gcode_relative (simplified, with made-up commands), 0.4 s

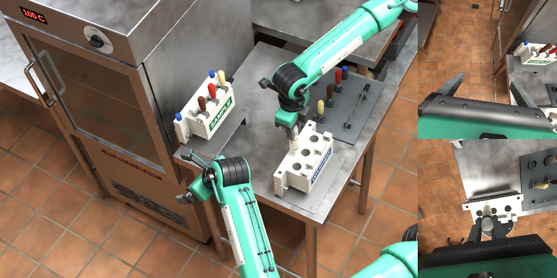R 544 127 1080, 0 0 -100, 14 -99 0, 25. L 611 443 1166, 64 0 -77, 0 -100 0, 110. Camera -56 895 2398, 47 -37 -80, -75 -64 -15

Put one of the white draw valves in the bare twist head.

T1 G91 G1 X-20.3 Y28.5 Z-14.6 A-0.1 B0.0 C-0.3 S0.8
